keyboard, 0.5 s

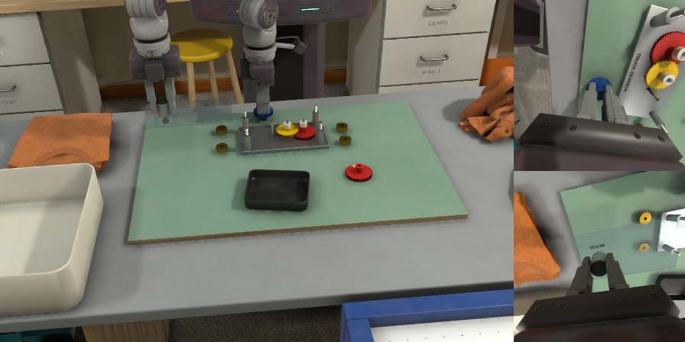R -223 612 1075, 1 100 0, 100 -1 7, 27. L -18 685 1180, 0 100 0, 7 0 -100, 15. Base. Camera 1493, -3 59 80, 100 5 0

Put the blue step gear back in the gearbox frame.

R> x8 L> d1 r25 s5 x5
